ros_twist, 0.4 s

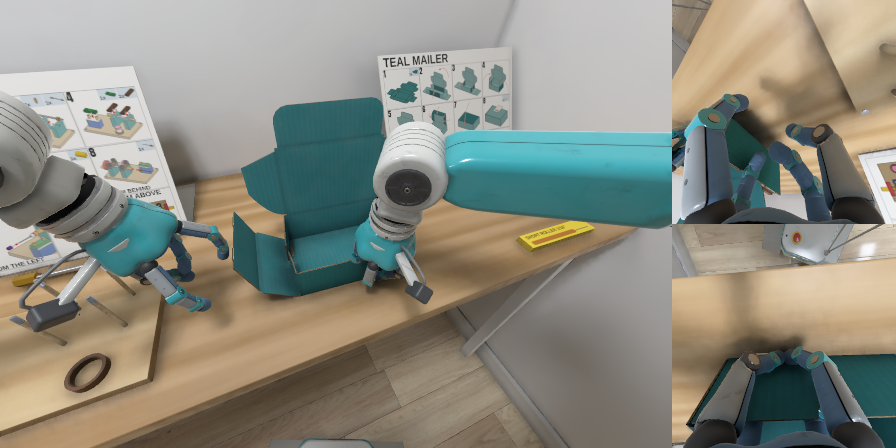R 396 -60 833, 11 6 -99, 47 88 10, 1, tips 0 -7 123, 8 0 123, 0 7 123, -7 0 122. L 353 200 894, 21 -25 -95, -47 82 -32, 38, tips 0 12 123, 56 0 123, 0 -40 123, 8 0 97. Base. Head 1 43. Camera 156 1 1169, 73 1 -68, 1 -100 0

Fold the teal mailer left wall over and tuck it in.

right_twist: {linear: {x: 0.000, y: 0.000, z: 0.000}, angular: {x: 0.00, y: 0.00, z: 0.00}}
right_gripper: {position: 0.000}
right_thumb: {thumb_x: 0.000, thumb_y: 0.000, thumb_z: 0.000}
right_index: {index_x: 0.000, index_y: 0.000, index_z: 0.000}
right_middle: {middle_x: 0.000, middle_y: 0.000, middle_z: 0.000}
right_ring: {ring_x: 0.000, ring_y: 0.000, ring_z: 0.000}
left_twist: {linear: {x: 0.017, y: -0.096, z: -0.060}, angular: {x: -0.36, y: -0.39, z: 0.02}}
left_gripper: {position: 0.038}
left_thumb: {thumb_x: 0.000, thumb_y: 0.000, thumb_z: 0.000}
left_index: {index_x: 0.000, index_y: 0.000, index_z: 0.000}
left_middle: {middle_x: 0.000, middle_y: 0.000, middle_z: 0.000}
left_ring: {ring_x: 0.016, ring_y: 0.000, ring_z: -0.031}
cmd_vel: {linear: {x: 0.000, y: 0.000}, angular: {z: 0.000}}
head: {pan: 0.00, tilt: 0.00}
